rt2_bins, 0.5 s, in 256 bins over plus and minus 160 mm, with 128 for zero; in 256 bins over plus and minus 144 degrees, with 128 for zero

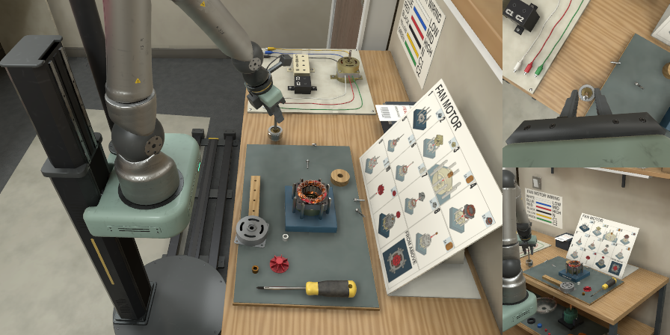R 353 227 98, 32 23 -92, 59 -81 0, 30. Base. Camera 342 -717 802, -5 72 -69, 100 5 -2

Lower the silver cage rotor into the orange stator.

0 128 128 126 128 128 128 255 128 128 128
